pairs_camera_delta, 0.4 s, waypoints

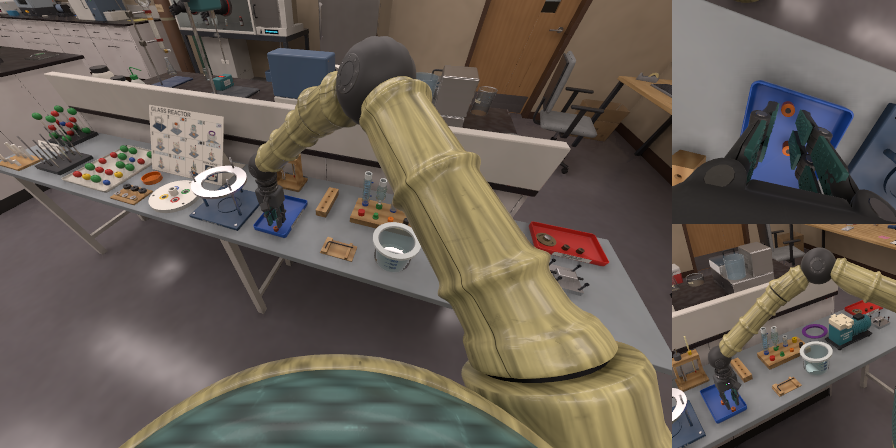R -224 -17 913, 0 70 72, -95 -23 22, 26. Base. Head 0 46. Camera 693, 0 -70 -72

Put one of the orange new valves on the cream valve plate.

position x=+0 y=+13 z=+13 rotation rx=+0.0 ry=+0.3 rz=+0.6 | base forward=+0 left=+0 turn_left=+0.0
